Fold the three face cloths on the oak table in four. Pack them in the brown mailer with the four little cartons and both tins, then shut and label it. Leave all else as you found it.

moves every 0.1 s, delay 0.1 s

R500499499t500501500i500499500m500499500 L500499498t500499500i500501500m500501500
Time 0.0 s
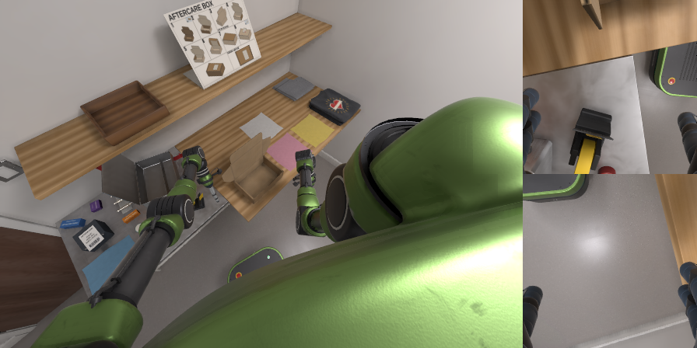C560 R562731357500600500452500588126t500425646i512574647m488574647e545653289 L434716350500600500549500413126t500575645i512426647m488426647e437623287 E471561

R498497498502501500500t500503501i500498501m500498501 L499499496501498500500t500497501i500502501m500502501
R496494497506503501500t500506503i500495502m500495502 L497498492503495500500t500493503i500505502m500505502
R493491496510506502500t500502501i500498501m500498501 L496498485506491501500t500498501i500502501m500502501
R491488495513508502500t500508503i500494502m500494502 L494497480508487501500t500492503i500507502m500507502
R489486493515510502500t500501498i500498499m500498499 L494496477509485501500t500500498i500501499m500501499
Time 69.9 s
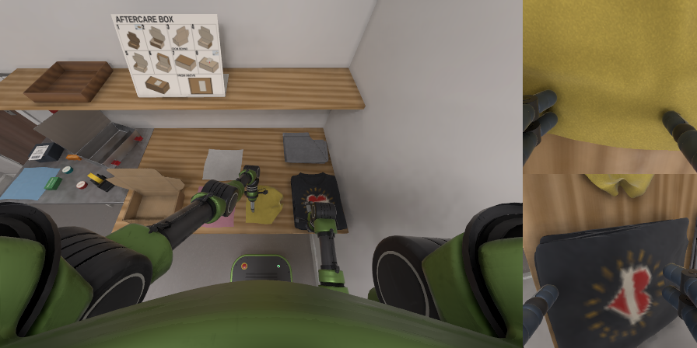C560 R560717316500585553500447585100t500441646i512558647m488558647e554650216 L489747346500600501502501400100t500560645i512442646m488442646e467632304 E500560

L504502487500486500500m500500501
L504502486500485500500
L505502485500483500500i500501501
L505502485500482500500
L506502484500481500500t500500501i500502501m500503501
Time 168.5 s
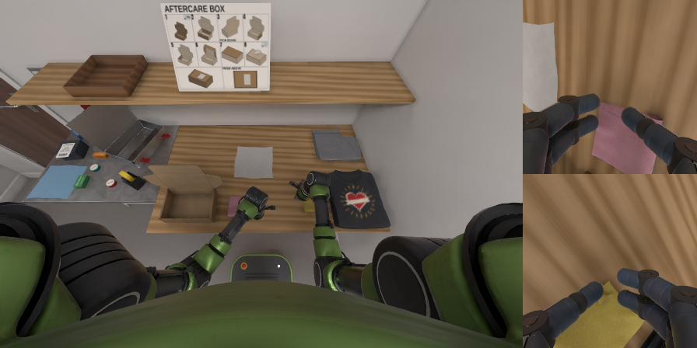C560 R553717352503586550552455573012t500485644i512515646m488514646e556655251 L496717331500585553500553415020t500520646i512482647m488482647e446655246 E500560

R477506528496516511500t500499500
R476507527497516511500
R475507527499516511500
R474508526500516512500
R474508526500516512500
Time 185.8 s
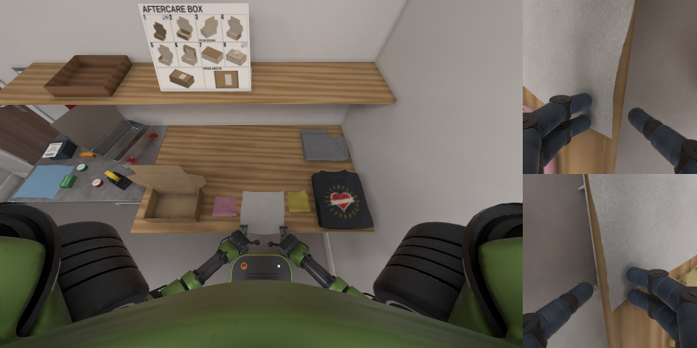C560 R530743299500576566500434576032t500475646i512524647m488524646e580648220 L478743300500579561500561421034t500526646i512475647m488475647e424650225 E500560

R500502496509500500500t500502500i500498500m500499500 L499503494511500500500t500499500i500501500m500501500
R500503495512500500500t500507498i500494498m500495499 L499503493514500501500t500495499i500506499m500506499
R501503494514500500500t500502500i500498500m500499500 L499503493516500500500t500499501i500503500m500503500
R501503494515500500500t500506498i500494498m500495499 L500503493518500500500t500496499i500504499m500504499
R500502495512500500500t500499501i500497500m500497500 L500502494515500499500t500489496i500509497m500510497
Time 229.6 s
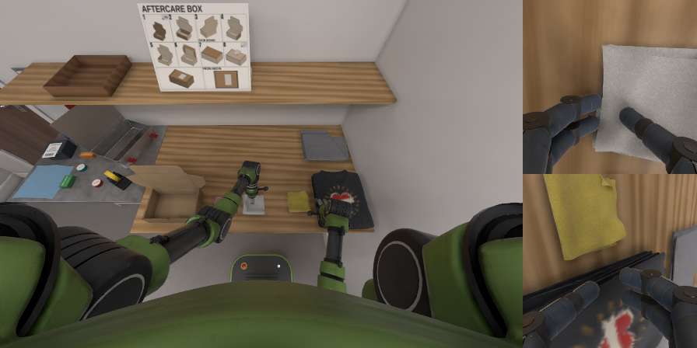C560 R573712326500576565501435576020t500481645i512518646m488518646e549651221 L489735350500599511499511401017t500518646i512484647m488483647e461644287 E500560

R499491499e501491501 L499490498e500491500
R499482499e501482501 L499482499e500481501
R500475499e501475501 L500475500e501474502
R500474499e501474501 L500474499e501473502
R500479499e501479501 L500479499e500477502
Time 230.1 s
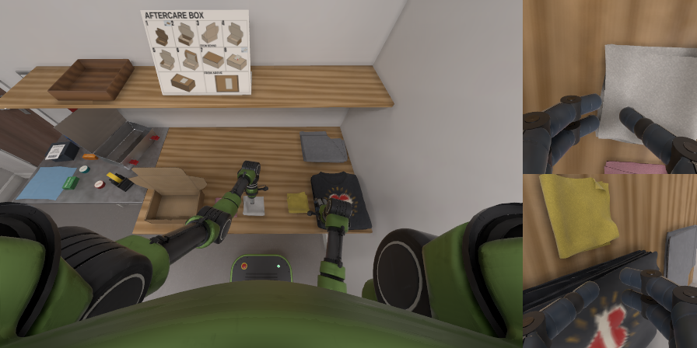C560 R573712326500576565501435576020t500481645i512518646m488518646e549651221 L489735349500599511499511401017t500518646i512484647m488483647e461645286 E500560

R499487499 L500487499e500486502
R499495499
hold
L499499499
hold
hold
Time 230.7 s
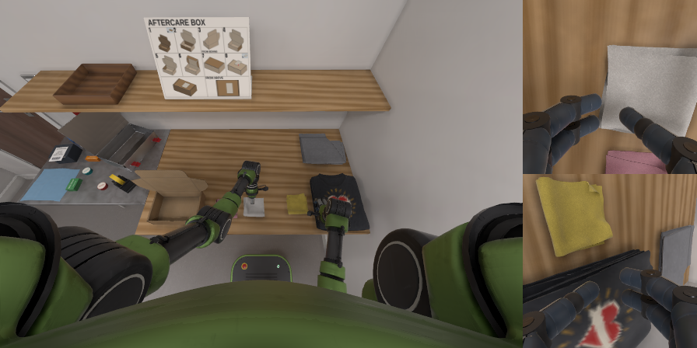C560 R573713326500576565501435576020t500481645i512518646m488518646e549651221 L489735349500599511499511401017t500518646i512484647m488483647e461645286 E500560

R495504501496500499500t500499500i500501500 L500499493499500500500t500501500i500499500
R490510504492500499500m500501500 L500500487t500502500i500498500m500498500
R485517508488500500500 L501501481498500500500
R482521510485500500500t500498500i500502500m500502500 L501502478497499500500t500503500i500497500m500497500
R480524510482499500500 L501503476496499500500t500502500
R480524509482499500500m500502500 L500503476496500500500t500503500i500497500m500497500
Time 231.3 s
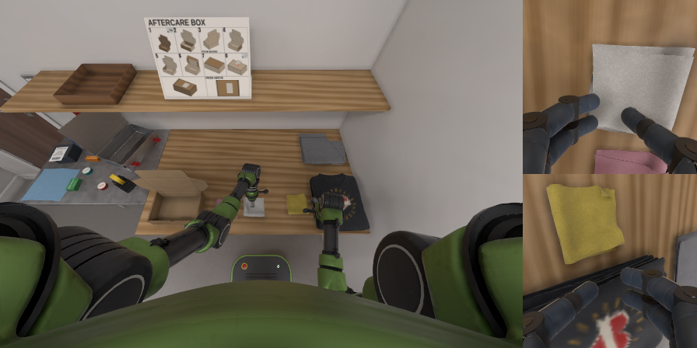C560 R568719329500585552500448585023t500479645i512519646m488519646e554654232 L489736343500600508500508400022t500520646i512481647m488481647e460647281 E500560

R481524507482499500500 L500504476496500499500
R482525505482500500500t500498500i500502500m500502500 L500505477497500500500t500503500i500497500m500497500
R483525503481500500500m500502500 L500507478496500500500
R483524502481500500500t500497500i500503500m500503500 L500508480496500500500t500503500i500497500m500497500
R484524501482500500500 L499512481496500500500
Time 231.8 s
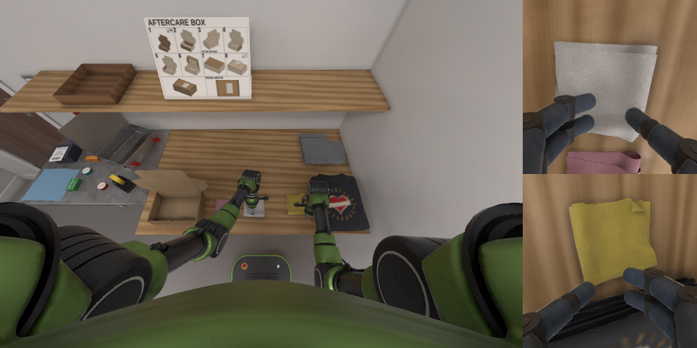C560 R561730331501596530500470596027t500477645i512521646m488521647e556655247 L489738334500600503500503400029t500524646i512478647m488478647e458649276 E500560

R485524501482500500500t500497500i500503500m500503500 L499516482496500500500i500498500m500498500
R489527500483500500500 L499519487496500500500
R492530500484500500500 L500519492
R496530500487500501500 L500517497498500499500
R498526500491500501500 L500514498
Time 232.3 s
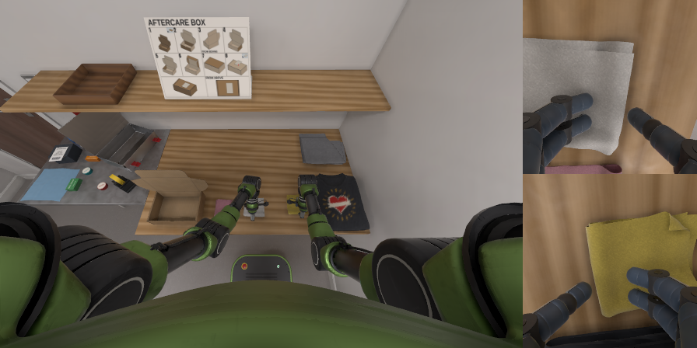C560 R555743331501600501500499600034t500474645i512525646m488525647e556651271 L489746327500600496500496400033t500526646i512476647m488475647e460648278 E500560

R499516499 L500508499
hold
R500502498 L499502498i500498500
Lm500498501
Ri500501501
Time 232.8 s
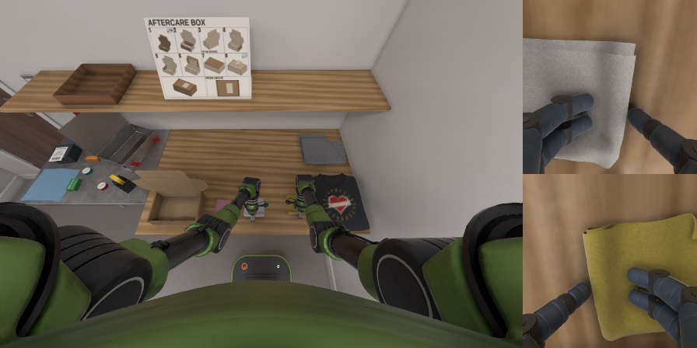C560 R555749331500600496500504600034t500474645i512525646m488525646e556650277 L490749328501600496500496400033t500526646i512476646m488476646e460647280 E500560

Rm500501501
R500501497t500498500i500503501m500503501 L500502497t500502500i500496501m500496501
R500501492 L500502493
R500501486t500497500i500506501m500506501 L499502488t500504500i500493501m500493501
R500502481i500506501m500505501 L499502484i500493501m500493501
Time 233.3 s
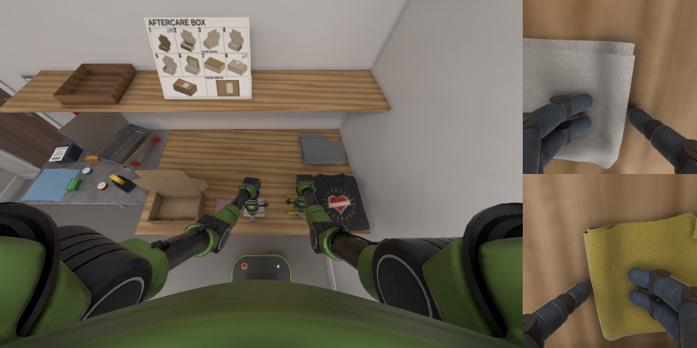C560 R555748331500600496500504600036t500473645i512526646m488526646e556650276 L490749327500600496500496400035t500527646i512475646m488475646e460648279 E500560

R500502477t500496500i500507500m500506500 L499502480t500504500i500492501m500492501
R500502476m500505500 L499502479i500495500
R500502475t500495500i500505500m500506500 L499502478t500505500i500495500m500495500
R500502475 L499503478
R500502475t500495500i500504500m500504500 L499503478t500505500i500496500m500497500
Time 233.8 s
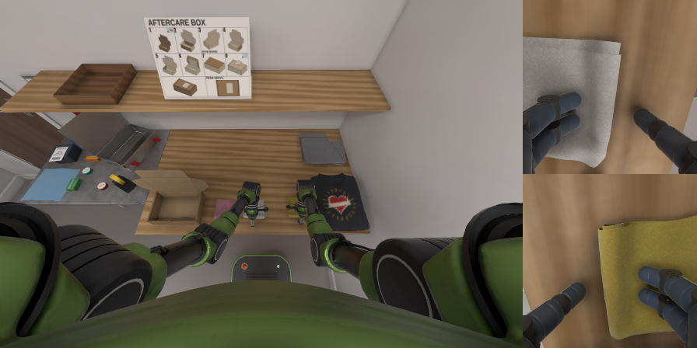C560 R555748323500600496500504600050t500468645i512536647m488535647e556653267 L490748321501600497500497400051t500532646i512464647m488463647e458651272 E500560

R500502474 L499502477m500499500
R500502473499500500500t500495500i500503500m500504500 L499502477t500505500i500496500m500498500
R500502473m500502500 L499502476i500498500
R499502473t500495500i500503500m500504500 L499502476499500501500t500505500i500497500m500498500
R500502472m500502500 L499502476
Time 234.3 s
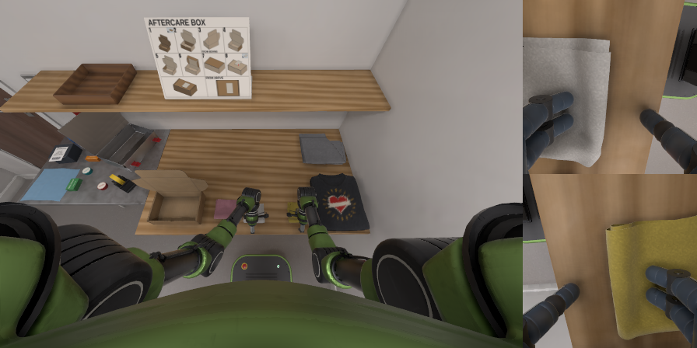C560 R555748313500600497500503600064t500462645i512542646m488543646e556654256 L490748312501600497500497400064t500538646i512457646m488457646e454653263 E500560

R500502473501500500500t500501500 L499503478501500500500t500500499i500504500m500504500
R500505478508500500500t500507499i500495500m500494500 L499505481507500500500t500494499i500504500m500504500
R500507483514500500500t500504500m500494500 L499507485513500500500t500499500i500501501m500501501
R500508486518500499500 L498508487517500500500t500497500i500505500m500505500
R500507488519500499500t500502501i500489501m500489501 L499508488519500500500t500497500i500511500m500506500
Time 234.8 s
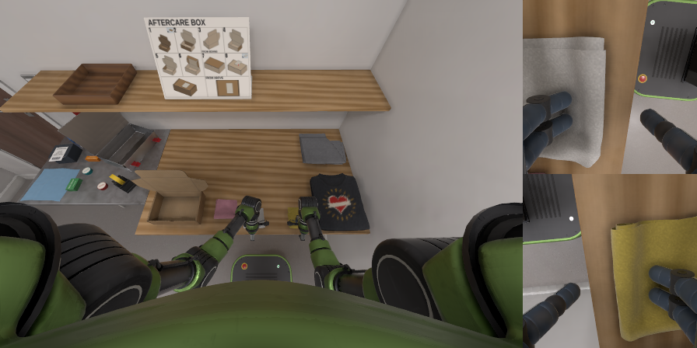C560 R555749305500600505500495600063t500464645i512544646m488544646e556655242 L490749305500600505500505400064t500537645i512456646m488457646e450655253 E500560

R500507489519500500500t500505500i500496501m500496501 L499508489519500500500t500497500i500502500m500503500
R500506490519500500500t500501500i500499500m500499500 L499507490519500500500t500491499i500506500m500507500
R500506490519500500500t500503500i500495500m500495500 L499506491519500500500t500496500i500505500m500505500
R500505491520500500500t500505500i500489500m500488500 L499505491520500500500t500496500i500512500m500512500
R500504492521500500500t500505500i500488500 L499504491520500499500t500497500i500512500m500512500
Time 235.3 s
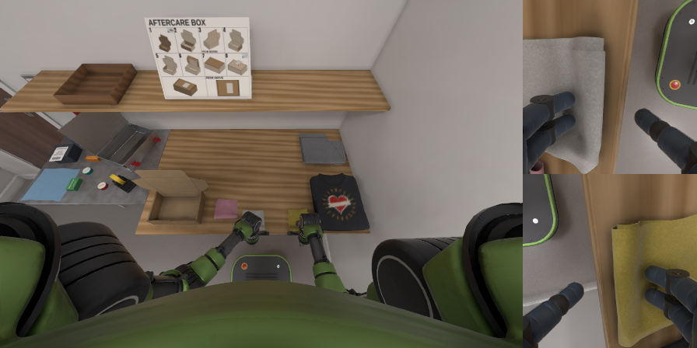C560 R555752301501593536500464593055t500467645i512540647m488539646e557651221 L489752301500593537500537407053t500531645i512461646m488462646e438654239 E500560

R500504491521500500500t500505500i500488500m500488500 L499504492520500499500t500496500i500503500m500503500
R500504491520500500500i500498499m500498499 L499504492520500499500t500500501i500501500m500501500
R500503491520500500500t500509498i500494499m500494499 L500504493520501500500t500496501i500507500m500507500
R500503492520500500500t500504500i500495500m500495500 L500503493520501500500t500496500i500511500m500511500
R500502493521500500500t500504500i500489500m500489500 L501502493520501499500t500495500i500512500m500512500
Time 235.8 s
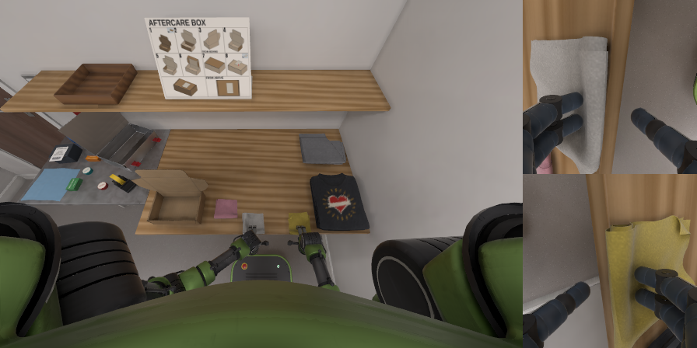C560 R555754299501578563500437578037t500475645i512530646m488530646e559647209 L489754299500577563500563423041t500528646i512469647m488470647e430653236 E500560

R500501492521500500500i500494500m500494500 L500502492520500499500t500494500i500505500m500505500
R500501492519500500500t500507499i500495499m500495499 L500502493518500499500i500506500m500505500
Rt500502500i500495500m500495500 Lt500496499i500504499m500504499
R500500497506499500500t500506499i500494499m500494499 Lt500499500i500502500m500502500
R500499500t500499501i500500501m500500501 L500500500501500500500t500496499i500503499m500503499
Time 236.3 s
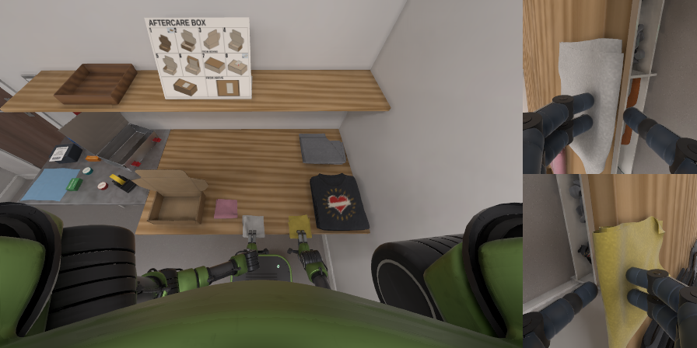C560 R555754297501560580500420560025t500480645i512522646m488522647e561644204 L489754297500559581500581441026t500521645i512478647m488478647e426653240 E500560

Rt500502499i500497499m500497499 Lt500492497i500507498m500506498
Rt500504499i500495499m500495499 Lt500499500i500501500m500501500
Ri500495499m500495499 Lt500503501i500502500m500502500
Lm500502501
Rt500501500 Li500503500
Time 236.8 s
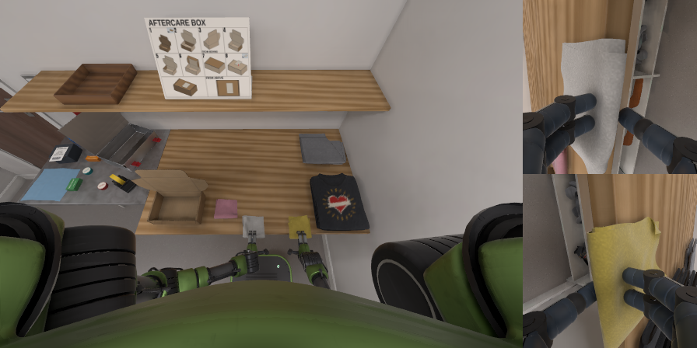C560 R555754297500559581499419559018t500484644i512520646m488520646e561644203 L489754297500559581500581441022t500518645i512479647m488479646e426653240 E500560

Rt500499501i500498500m500498500 Lm500503500
hold
R500500500499500500500t500503499i500496499m500495499 L500500500t500496500i500507499m500507499
R500498500497500500500t500510496i500490497m500490497 L500498500498500500500t500495498i500505498m500506498
R500497500498500500500t500518492i500484494m500484494 L500497500499500500500t500498500i500503499m500503499
R500498498505500500500t500519491i500482493m500482493 L499497499505500500500t500496500i500506499m500506499
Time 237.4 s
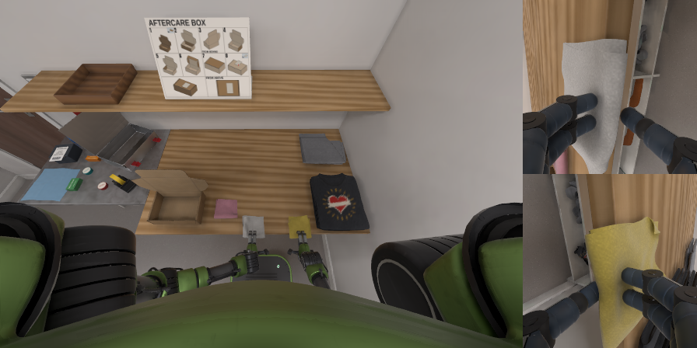C560 R555753297500560580500420560010t500489643i512517646m488517646e560644203 L489754297500560580500580440019t500517645i512481647m488481647e426652240 E500560

R500499495511500500500i500484494m500484494 L500498497511500500500i500504500
R500500494514500500500 L501499496514501500500t500496500i500504500m500504500
R500499495513500500500m500485495 L501498496513500499500t500496500i500504500m500504500
R500498497510500500500t500511494i500487495e521499503 L501497497510500499500t500496500i500504500m500504500
R500498498507500500500t500512494 L500497498507500500500t500496500i500504500m500504500
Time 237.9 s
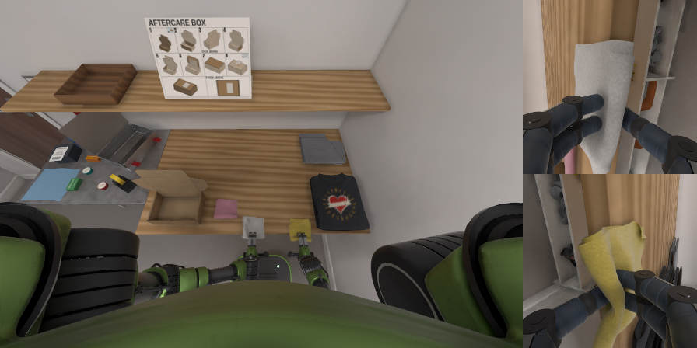C560 R555752296500547588499412547000t500496640i512511644m488512645e566643202 L489752296500546589500589454009t500512645i512487646m488487646e427653244 E500560

R499498499i500487495m500486494 Lt500496500i500504500m500504500
Lt500496500i500504500m500504500
Rt500511495i500487495 Lt500496500i500504500m500504500
Lt500495500i500505500m500505500
Lt500494500i500505500m500506500
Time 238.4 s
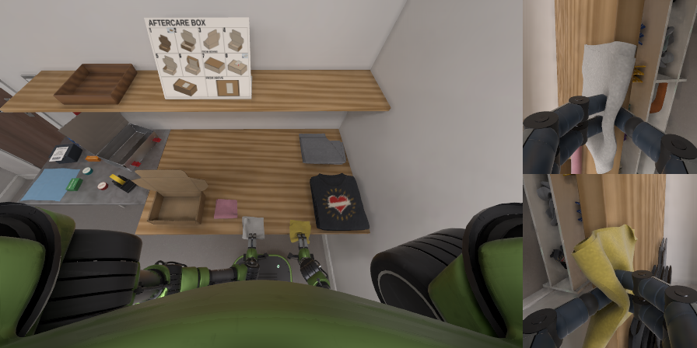C560 R555752295500543590499410543000t500497640i512509644m488509644e569643203 L489752296500542591500591458001t500509646i512491647m488490647e427653244 E500560

Rt500512494m500487494 Lt500498499i500506499m500507499
Li500508499m500508499
Ri500486494m500486494 Lt500495498i500504498m500505498
Lt500485494i500509496m500510495
R499500501t500512494 L500501501t500476488i500515492m500516491
Lt500471483i500521489m500521488
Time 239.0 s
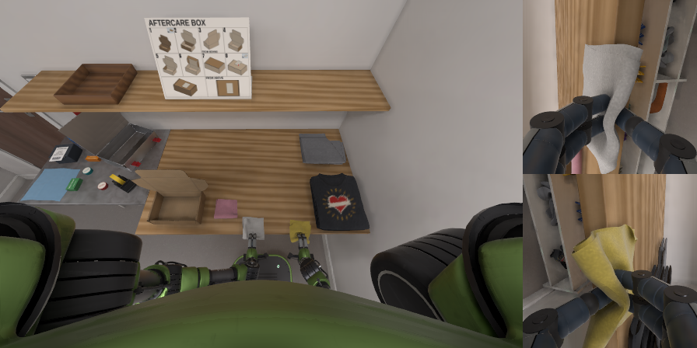C560 R555752295500543590499410543000t500497640i512509645m488509645e570643203 L489752296500542591500591458000t500509647i512492648m488493648e427653245 E500560

Lm500521489
hold
Rt500513493 L499501501
hold
R500499500 L499500501
